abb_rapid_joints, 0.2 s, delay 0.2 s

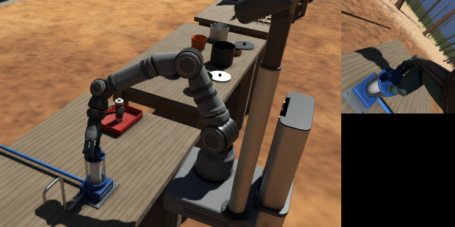R joints 15 26 30 98 28 58 -100, 449 168 193, 0 0 -100, -11 99 0, 36, tips 12 15 104, 19 63 105, 3 63 105. Torso joints 568. Base. Camera -116 993 1003, 28 -79 -55, -92 -38 7
MoveAbsJ [15.3,26.3,29.7,98.1,28.4,58.4,-99.6], vmax, fine, tool0;
g_MoveTo 35.6;
Set_thumb [11.6,14.8,104.5];
Set_index [19.3,63.5,105.1];
Set_middle [2.9,62.5,104.6];
Set_torso [567.7];
Set_base [0.0,0.0,0.0];

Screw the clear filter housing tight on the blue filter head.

MoveAbsJ [10.3,8.2,26.1,120.4,37.2,24.1,-61.3], vmax, fine, tool0;
g_MoveTo 20.9;
Set_thumb [16.4,44.2,95.5];
Set_index [16.9,45.3,100.8];
Set_middle [3.3,54.0,102.5];
Set_base [-0.2,0.1,0.0];
